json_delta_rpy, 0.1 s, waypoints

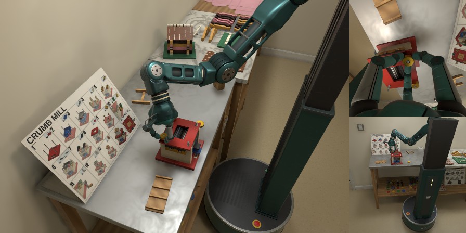R 375 390 993, 1 0 -100, 77 -64 0, 24, tips 0 -19 153, 18 10 153, -17 10 153. Base. Camera 89 965 1700, 28 -67 -69, -92 -39 0

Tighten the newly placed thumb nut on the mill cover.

{"arm": {"position": {"x": 0.6, "y": 0.2, "z": 0.4}, "rotation": {"roll": -0.2, "pitch": 0.2, "yaw": -35.4}, "grip": 0.04, "thumb": {"thumb_x": 0.0, "thumb_y": 11.5, "thumb_z": -5.8}, "index": {"index_x": -15.2, "index_y": -8.7, "index_z": -7.5}, "middle": {"middle_x": 16.7, "middle_y": -9.8, "middle_z": -8.9}}}
